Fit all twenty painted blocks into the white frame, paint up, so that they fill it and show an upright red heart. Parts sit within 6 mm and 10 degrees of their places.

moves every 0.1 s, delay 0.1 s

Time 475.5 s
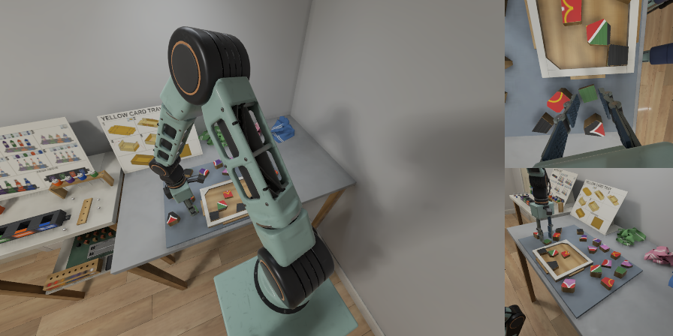C549 R436664336500600500554501416046e486525317

hold
hold
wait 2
R500504501500499500500
R501508501
R500510501
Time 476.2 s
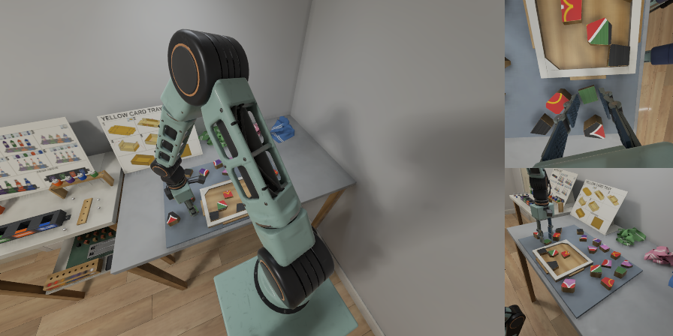C549 R436666336499600500555501416046e486526318

R500509500
R500506499
R500503499
R500501500
hold
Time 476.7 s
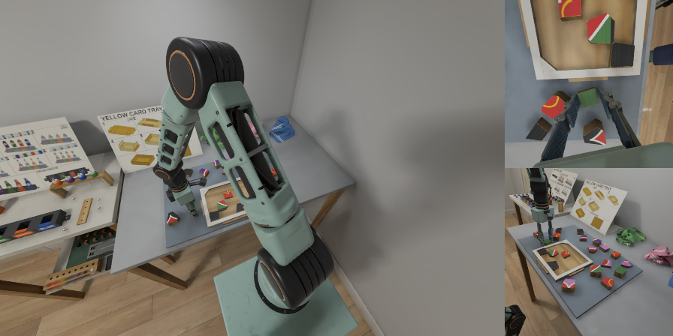C549 R436669336499600500555501416046e484528319

hold
R500500500500500500460
R500500500500500500460
R500500500500500500460
R500500500500500500463
hold
